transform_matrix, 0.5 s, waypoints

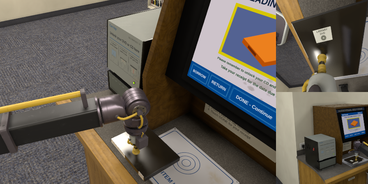R 408 -739 71, 1 0 -100, 70 -71 0, 0. Camera -150 -844 711, 80 14 -59, 18 -98 0
matrix: 0.711 0.703 0.006 0.408 0.703 -0.711 -0.001 -0.739 0.004 0.005 -1.000 0.071; gripper: 0.000

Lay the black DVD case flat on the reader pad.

matrix: 0.711 0.703 0.001 0.403 0.703 -0.711 0.000 -0.847 0.001 0.000 -1.000 0.043
